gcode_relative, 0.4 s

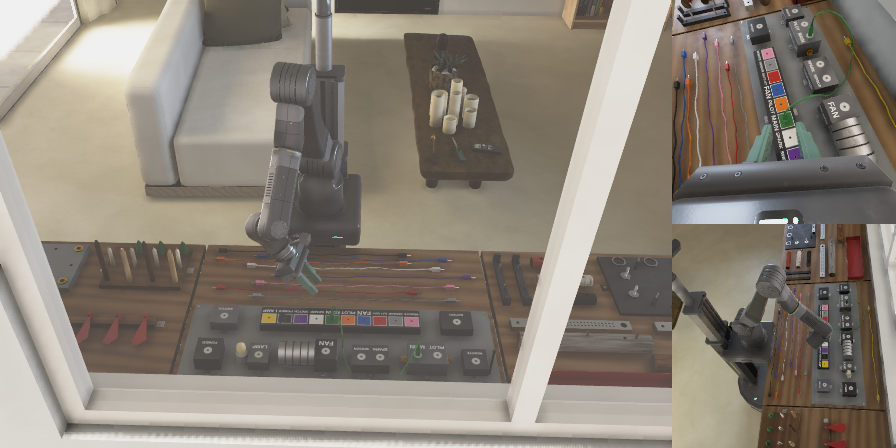R 474 7 159, 11 60 -79, 98 -17 0, 33. Base. Camera 1779 117 1422, -78 -3 -63, -4 100 0

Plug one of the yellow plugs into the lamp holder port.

G91 G1 X34.6 Y-45.4 Z36.7 A-13.8 B2.3 C9.1 S33.4
